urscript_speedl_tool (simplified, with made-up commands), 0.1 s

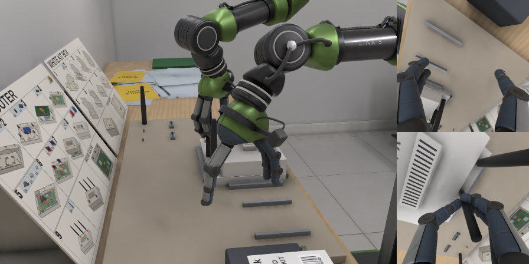R 26 333 818, -10 99 -9, -74 -13 -66, 1, tips 0 -9 144, 12 5 145, -12 13 147. L 70 327 557, 0 100 0, -86 0 -52, 122, tips 0 70 145, 12 -69 146, -12 -69 146. Base. Camera 435, -1 38 93, 100 1 0

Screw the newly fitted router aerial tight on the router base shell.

right: speedl(in_tool([0.006, -0.002, 0.000, 0.00, -0.05, 0.36]), a=5)
right: rq_move(255)
right: set_thumb([0.000, 0.000, 0.000])
right: set_index([0.000, 0.000, 0.000])
right: set_middle([0.000, 0.000, 0.000])
left: speedl(in_tool([0.000, 0.000, 0.000, 0.00, 0.00, 0.00]), a=5)
left: rq_move(8)
left: set_thumb([0.000, 0.000, 0.000])
left: set_index([0.000, 0.000, 0.000])
left: set_middle([0.000, 0.000, 0.000])
set_base([0.000, 0.000, 0.00])
